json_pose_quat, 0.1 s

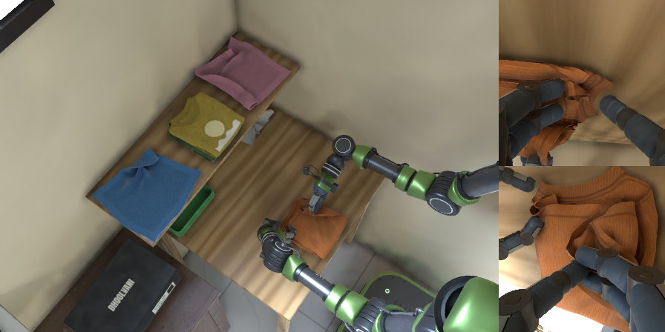R 530 -48 875, 0 50 -87, 0 -87 -50, 0, tips 0 -4 145, 12 4 147, -12 6 147. L 579 54 831, 0 -61 -79, 100 0 0, 30, tips 0 24 146, 12 -23 147, -12 -23 147. Base. Camera 282 552 2493, 29 -34 -90, -81 -58 -4
{"right": {"position": [0.530, -0.048, 0.875], "rotation": [0.259, -0.966, -0.002, 0.000], "gripper": 0.000, "thumb": [0.000, -0.004, 0.145], "index": [0.012, 0.004, 0.147], "middle": [-0.012, 0.006, 0.147]}, "left": {"position": [0.579, 0.054, 0.831], "rotation": [0.230, 0.667, 0.670, -0.230], "gripper": 0.030, "thumb": [0.000, 0.024, 0.146], "index": [0.012, -0.023, 0.147], "middle": [-0.012, -0.023, 0.147]}, "base": [0.000, 0.000, 0.000]}

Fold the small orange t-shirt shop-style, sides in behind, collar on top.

{"right": {"position": [0.529, -0.046, 0.878], "gripper": 0.001, "thumb": [0.000, 0.028, 0.123], "index": [0.012, -0.023, 0.131], "middle": [-0.012, -0.019, 0.132]}, "left": {"position": [0.579, 0.054, 0.830]}}
